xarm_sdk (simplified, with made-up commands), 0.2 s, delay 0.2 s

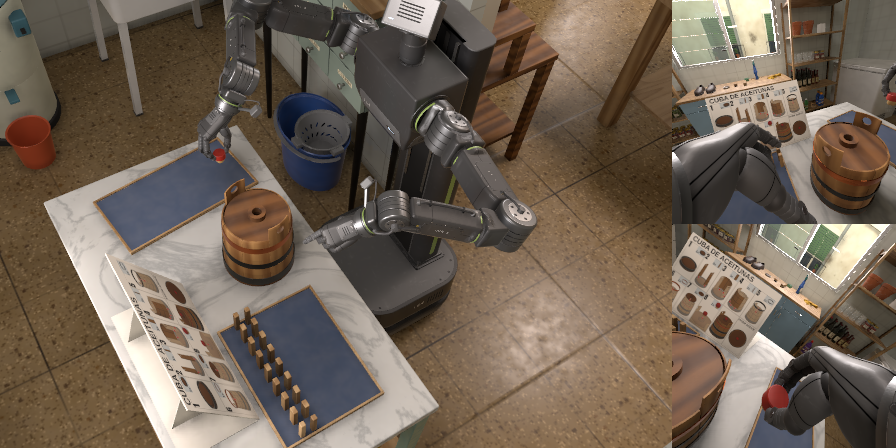R 585 -43 275, 0 16 -99, 100 1 0, 22, tips 13 18 104, 20 53 105, 6 52 106, -8 35 48, -18 35 44. L 482 299 291, 1 -54 -84, -100 -2 0, 61, tips 13 11 103, 13 -89 104, 5 -36 63, -9 -34 55, -18 -33 50. Base. Camera 1010 1063 1637, -34 -47 -82, -85 52 6
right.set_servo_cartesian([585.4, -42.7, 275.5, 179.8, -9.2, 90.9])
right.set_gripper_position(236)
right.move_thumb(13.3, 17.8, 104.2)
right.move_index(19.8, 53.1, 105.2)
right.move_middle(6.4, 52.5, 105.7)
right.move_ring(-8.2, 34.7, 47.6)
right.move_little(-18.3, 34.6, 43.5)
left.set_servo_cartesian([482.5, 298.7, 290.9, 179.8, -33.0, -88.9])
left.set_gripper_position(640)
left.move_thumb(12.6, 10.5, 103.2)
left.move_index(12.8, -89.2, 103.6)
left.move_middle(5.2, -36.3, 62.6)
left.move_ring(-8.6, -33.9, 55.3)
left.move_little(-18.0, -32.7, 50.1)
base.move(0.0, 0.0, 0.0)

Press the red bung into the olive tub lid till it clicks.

right.set_servo_cartesian([573.5, 69.9, 272.8, 179.8, -8.8, 90.9])
right.set_gripper_position(80)
right.move_thumb(14.9, 42.3, 96.9)
right.move_index(18.7, 42.5, 101.3)
right.move_middle(4.7, 40.0, 99.7)
right.move_ring(-8.3, 34.3, 48.1)
right.move_little(-18.1, 34.6, 43.5)
left.set_servo_cartesian([482.3, 299.1, 291.0, 179.8, -33.0, -88.9])
left.set_gripper_position(639)
left.move_thumb(13.1, 10.0, 102.9)
left.move_index(12.6, -88.6, 103.5)
left.move_middle(5.3, -36.4, 62.7)
left.move_ring(-8.6, -34.0, 54.8)
left.move_little(-17.3, -32.5, 49.4)
base.move(0.1, 0.0, 0.0)
